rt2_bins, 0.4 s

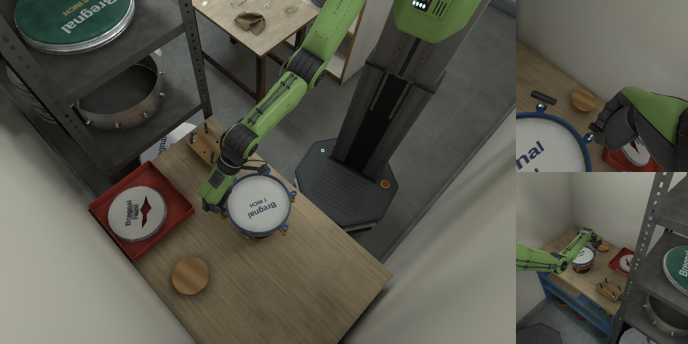R 686 -236 182, 3 -1 -100, 98 -19 4, 5, tips 15 37 124, 23 57 125, 6 56 125, -10 43 55. Base. Camera 941 58 1116, -38 -25 -89, -55 84 0

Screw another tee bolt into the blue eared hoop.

0 128 128 121 128 128 128 255 128 128 128 128 128 128 128 128 128 128 128 128 128 128 128
